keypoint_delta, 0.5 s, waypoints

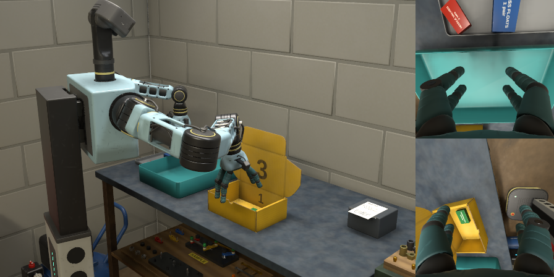R 89 643 1505, 16 98 8, -88 18 -45, 112, tips 19 -67 131, 19 67 131, -19 66 131, -19 -66 131. L -121 695 2123, 1 100 -1, 77 0 63, 68, tips 19 43 131, 19 -42 132, -19 -42 131, -19 42 131. Base. Camera 1669, 0 30 95, 100 1 0

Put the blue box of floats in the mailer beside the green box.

R501500500i500500500m500500500r500500500 L466531607482498528474498524t500500500i500500500m500499500r500501500 B500500500
